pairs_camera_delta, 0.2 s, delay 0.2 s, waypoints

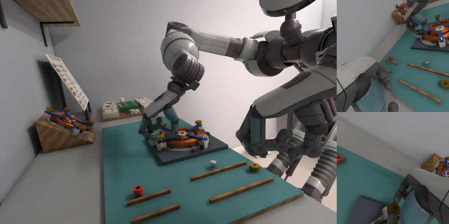R -27 94 648, 10 96 27, -99 12 -6, 15, tips 25 33 133, 26 81 135, 9 55 79. L 203 86 348, 9 96 25, 98 -4 -22, 17, tips 24 -32 133, 26 -84 135, 9 -54 93. Base. Camera 313, -9 -97 -25

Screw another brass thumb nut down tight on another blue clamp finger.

R: position x=-1 y=-1 z=-1 rotation rx=-5.0 ry=-39.5 rz=-10.8 grip=-1 thumb thumb_x=+0 thumb_y=+2 thumb_z=+0 index index_x=+0 index_y=+1 index_z=+0 middle middle_x=+0 middle_y=-1 middle_z=+13 | L: position x=+1 y=+0 z=+0 rotation rx=+0.0 ry=+0.9 rz=+0.2 grip=+1 thumb thumb_x=+1 thumb_y=+0 thumb_z=+0 index index_x=+0 index_y=+1 index_z=+0 middle middle_x=+0 middle_y=+0 middle_z=-1 | base forward=+0 left=+0 turn_left=+0.0
